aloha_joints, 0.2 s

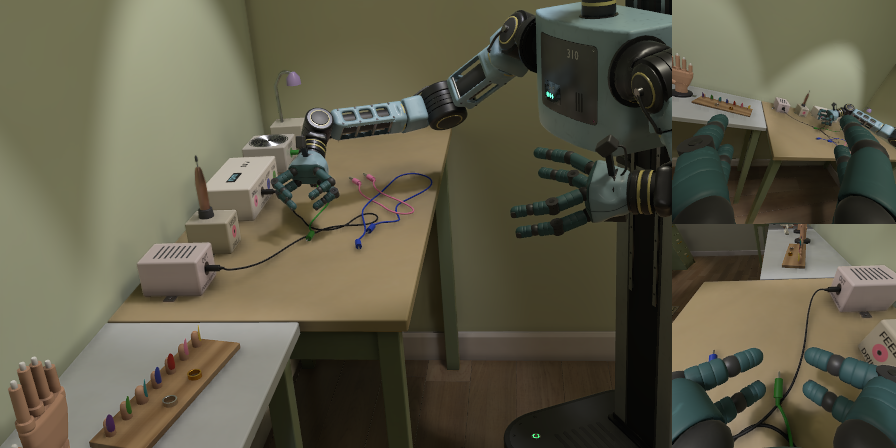R joints 29 45 -20 75 100 -65 23, 592 -263 877, 43 73 -53, 86 -50 0, 35, tips 19 -26 110, 19 26 110, -19 26 110, -19 -26 110. L joints -9 21 57 122 -71 88 -120, 385 366 1071, 71 -70 -7, -65 -69 32, 112, tips 19 66 131, 19 -66 131, -19 -66 131, -19 66 131. Torso joints 665. Base. Camera 943 1416 1528, -23 -90 -38, -95 29 -11
[-0.165, 0.361, 0.989, 2.127, -1.241, 1.538, -2.093, 1.00, 0.019, 0.066, 0.131, 0.019, -0.066, 0.131, -0.019, -0.066, 0.131, -0.019, 0.066, 0.131, 0.503, 0.778, -0.348, 1.314, 1.738, -1.129, 0.400, 0.31, 0.019, -0.026, 0.110, 0.019, 0.026, 0.110, -0.019, 0.026, 0.110, -0.019, -0.026, 0.110, 0.665, 0.000, 0.000, 0.000]

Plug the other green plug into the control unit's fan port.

[-0.165, 0.361, 0.989, 2.127, -1.241, 1.538, -2.093, 1.00, 0.019, 0.066, 0.131, 0.019, -0.066, 0.131, -0.019, -0.066, 0.131, -0.019, 0.066, 0.131, 0.455, 0.761, -0.343, 1.301, 1.739, -1.095, 0.356, 0.20, 0.019, -0.022, 0.109, 0.019, 0.017, 0.109, -0.019, 0.017, 0.109, -0.019, -0.022, 0.109, 0.665, 0.000, 0.000, 0.000]
